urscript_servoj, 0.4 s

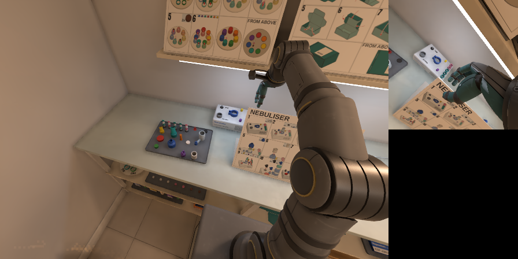R joints -10 13 -1 74 -4 68 10, 522 72 308, -20 0 -98, 98 -1 -20, 25, tips 12 21 104, 20 58 105, 5 59 105. Torso joints 512. Base. Head 17 49. Camera 14 182 662, 63 19 -75, 29 -96 0
servoj([-0.1672, 0.2240, -0.0229, 1.2865, -0.0682, 1.1892, 0.1720])
rq_move(176)
set_thumb([0.012, 0.021, 0.104])
set_index([0.020, 0.058, 0.105])
set_middle([0.005, 0.059, 0.105])
set_torso([0.512])
set_base([0.000, 0.000, 0.0000])
set_head([0.2989, 0.8490])

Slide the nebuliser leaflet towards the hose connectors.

servoj([-0.1630, 0.2780, -0.0206, 1.2635, -0.0624, 1.1702, 0.1701])
rq_move(175)
set_thumb([0.012, 0.020, 0.104])
set_middle([0.005, 0.058, 0.105])
set_base([0.000, 0.000, 0.0001])
